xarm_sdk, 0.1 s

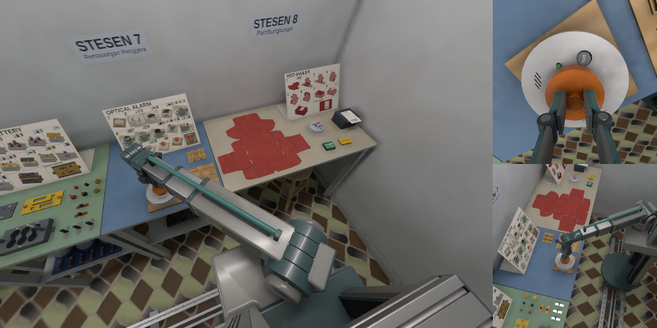R 559 391 88, 0 0 -100, -50 -86 0, 20. Base. Camera 23 144 830, 55 -21 -81, -35 -94 0
arm.set_servo_cartesian([559.2, 390.7, 88.5, -179.9, 0.1, -30.3])
arm.set_gripper_position(180)
base.move(0.0, 0.0, 0.0)

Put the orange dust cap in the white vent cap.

arm.set_servo_cartesian([559.1, 390.7, 83.6, -179.9, 0.0, -30.3])
arm.set_gripper_position(83)
base.move(0.0, -0.1, 0.0)
